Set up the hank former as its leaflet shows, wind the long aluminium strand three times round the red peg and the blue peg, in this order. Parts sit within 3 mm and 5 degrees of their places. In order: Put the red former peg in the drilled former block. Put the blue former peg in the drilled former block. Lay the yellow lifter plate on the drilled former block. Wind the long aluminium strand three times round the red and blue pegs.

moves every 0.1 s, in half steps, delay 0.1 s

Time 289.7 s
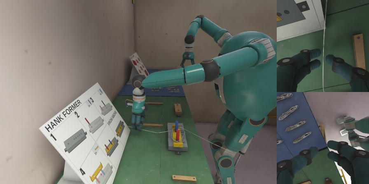C520 R597578585500600499588499452016t500483645i512516647m488516647e632485641 L498614440497600501544500590012t500515645i512487646m488487647e573543429

hold
L500502500
L500506500
L500508500
hold
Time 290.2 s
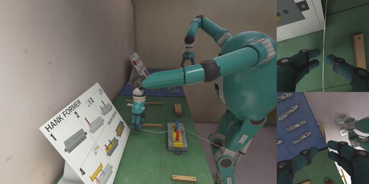C520 R597578585500600499588499452016t500483645i512516647m488516647e632485641 L498615440497600501544500590012t500516645i512486646m488486646e573544429

hold
hold
L500502500
hold
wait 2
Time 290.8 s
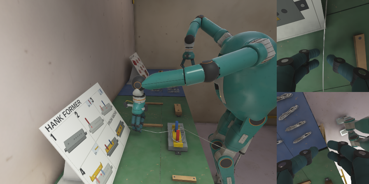C520 R597578585500600499588499452016t500483645i512516647m488516647e632485641 L498615440497600501544500590012t500516645i512486646m488486646e573544429

Lt500488498i500511497m500512497
hold
Lt500490498m500510497
hold
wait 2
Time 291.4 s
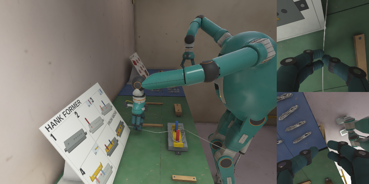C520 R597578585500600499588499452016t500483645i512516647m488516647e632485641 L498615440497600501544500590000t500507644i512494644m488494644e573544429

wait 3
L500486500505500510500
L501472498510500516500
L505464494511500521500
L508464497511500521500
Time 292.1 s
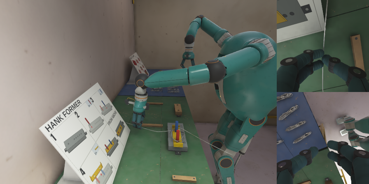C520 R597578585500600499588499452016t500483645i512516647m488516647e632485641 L498611440488599506544500590000t500507644i512494644m488494644e576543422

L510464498511498521500
L510466498511498521500
L511466496510500519500
L512466495510500519500
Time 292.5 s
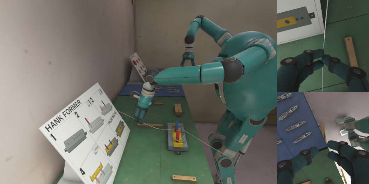C520 R597578585500600499588499452016t500483645i512516647m488516647e632485641 L500603439473595513543500590000t500507644i512494644m488494644e585539408

L514466496511498521500
L514470496510498519500
L510480498505500512500
hold
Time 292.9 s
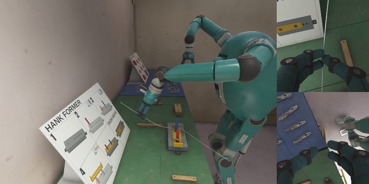C520 R597578585500600499588499452016t500483645i512516647m488516647e632485641 L503596438459589518542500591000t500507644i512494644m488494644e594535399

hold
hold
hold
L498500487501484498500
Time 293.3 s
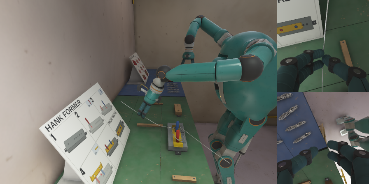C520 R597578585500600499588499452016t500483645i512516647m488516647e632485641 L503596438459589519542500591000t500507644i512494644m488495644e595535398

L496502478501468496500
L495504472498464496500
L498504472498464496500
L501504472498464496500
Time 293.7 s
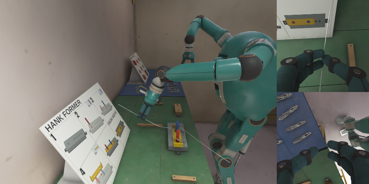C520 R597578585500600499588499452016t500483645i512516647m488516647e632485641 L502597433458590510521499598000t500507644i512495644m488494644e595534398

L502504470500464497500
L502504470500462497500
L502504467498462496500
L505504467500464497500
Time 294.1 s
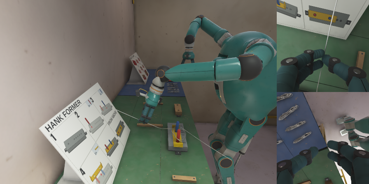C520 R597578585500600499588499452016t500483645i512516647m488516647e632485641 L502598426459591498493499600000t500507644i512495644m488494645e595534399

L508506464501464496500
L512508460501464496500
L514508459500464497500
L518508455500462497500
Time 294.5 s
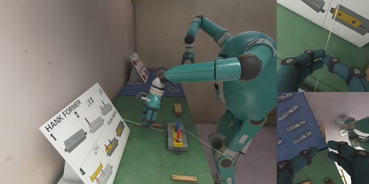C520 R597578585500600499588499452016t500483645i512516647m488516647e632485641 L504599418464593488466499594000t500507644i512495644m488494645e594534399

L521508455500462497500
L525510453501464498500
L528512456501464498500
L533510460501464498500
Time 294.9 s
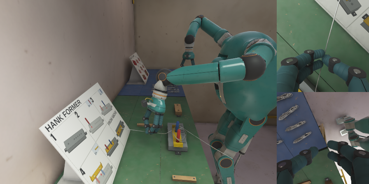C520 R597578585500600499588499452016t500483645i512516647m488516647e632485641 L510602406471593479438499579000t500507644i512495644m488494645e597534396

L536510462501464498500
L536508465501464498500
L538506469501464498500
L539506473501464498500e511488491
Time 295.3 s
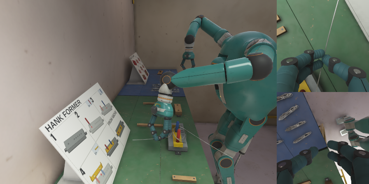C520 R597578585500600499588499452016t500483645i512516647m488516647e632485641 L517603399478594473421499562000t500507644i512495644m488494645e600533394

L540506476501462498500
L538504481501464498500
L540506482503464497500
L542504486503464500500
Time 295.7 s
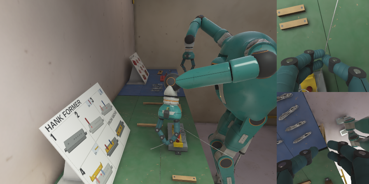C520 R597578585500600499588499452016t500483645i512516647m488516647e632485641 L527605394488595470406499534000t500507644i512495644m488494645e604531392

L542504489503464500500
L541504493503462500500
L537504498501466498500
L523502499500480500500
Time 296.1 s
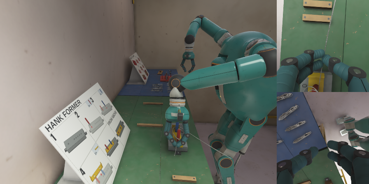C520 R597578585500600499588499452016t500483645i512516647m488516647e632485641 L535606392496595469401499510000t500507644i512495644m488494645e607529390

L506500500500492500500
hold
hold
hold
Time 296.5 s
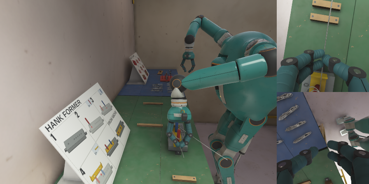C520 R597578585500600499588499452016t500483645i512516647m488516647e632485641 L537606392498595469400499504000t500507644i512495644m488494644e607529390

L509500502501486498500
L519502503503472497500
L521504503501466498500
L521504503502464501500
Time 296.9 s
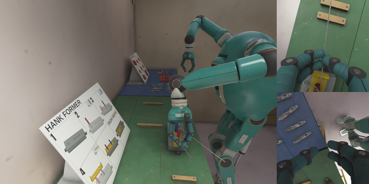C520 R597578585500600499588499452016t500483645i512516647m488516647e632485641 L540606392503595470400500490000t500507644i512495644m488494644e607529390

L520502504502466501500
L519500506500466500500
L517502507503464500500
L517502507503464500500
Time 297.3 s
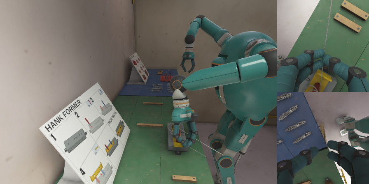C520 R597578585500600499588499452016t500483645i512516647m488516647e632485641 L544606393510596473407500464000t500507644i512495644m488494644e608529390

L516500509502466501500
L516500512502466501500
L516500512502464501500
L514500512502464501500
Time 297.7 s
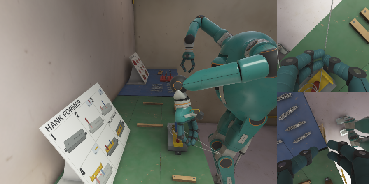C520 R597578585500600499588499452016t500483645i512516647m488516647e632485641 L548607395516596478420500441000t500507644i512495644m488494644e608529389

L512500513502466501500
L512502513500466500500
L511502515500466500500
L508500515500464500500
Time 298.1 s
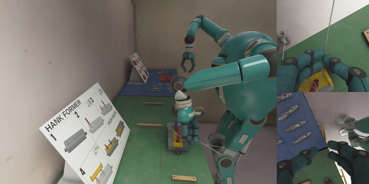C520 R597578585500600499588499452016t500483645i512516647m488516647e632485641 L551607398521597484438500421000t500507644i512495644m488494644e609529389

L508500515500464500500
L508500515500466500500
L507500517500466500500
L505498518500464500500
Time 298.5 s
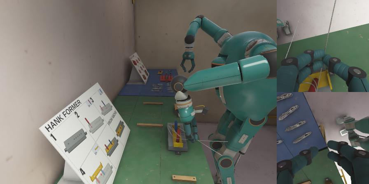C520 R597578585500600499588499452016t500483645i512516647m488516647e632485641 L553607401524597490461500408000t500507645i512495644m488494644e609530389

L504498517500466500500
L502500515498468499500
L501500508500480497500
hold
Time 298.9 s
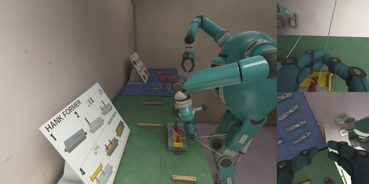C520 R597578585500600499588499452016t500483645i512516647m488516647e632485641 L554607405527596496485500401000t500507645i512496644m488494644e608530389

hold
hold
L501500508500484500500
L501500514500468500500e500494500
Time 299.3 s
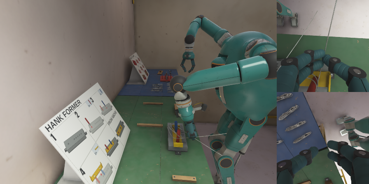C520 R597578585500600499588499452016t500483645i512516647m488516647e632485641 L554606405527596497487500401000t500507645i512496644m488494644e608531389

L500500516498462499500
L500500516498462499500
L498500517500462500500
L497500516500462500500
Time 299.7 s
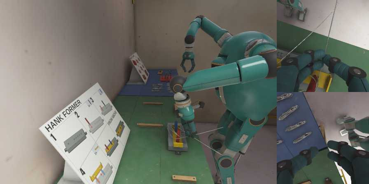C520 R597578585500600499588499452016t500483645i512516647m488516647e632485641 L554606409528596504516500401000t500507645i512496644m488494644e608530389

L497500516501462498500
L495502514501464498500
L494502516500464500500
L494500513500466500500
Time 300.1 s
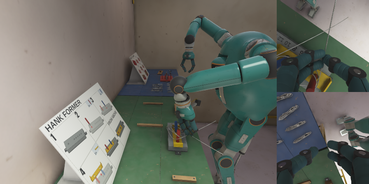C520 R597578585500600499588499452016t500483645i512516647m488516647e632485641 L553607412526596513543500410000t500507645i512496644m488495644e608530389

L496500507501478498500
L497500503
L500500503500498500500
hold
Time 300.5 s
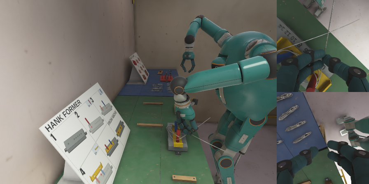C520 R597578585500600499588499452016t500483645i512516647m488516647e632485641 L552606414525595517555500416000t500507645i512496644m488495644e608531389

L500500500
hold
L499500502500498500500
L496500505500486500500
